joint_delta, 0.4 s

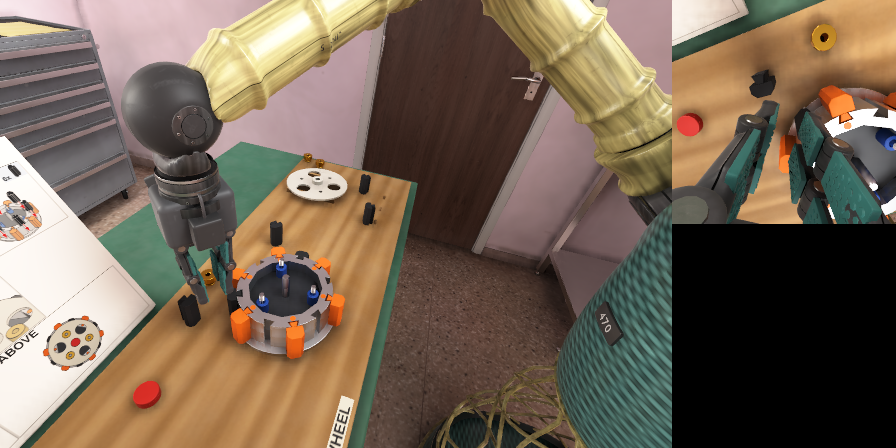R joints 126 5 53 87 132 66 96, 746 134 116, -1 0 -100, -59 -81 1, 22. Torso joints 509. Camera 518 389 463, 18 -78 -60, -95 -30 10

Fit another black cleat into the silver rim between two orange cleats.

R426498547413441551185522
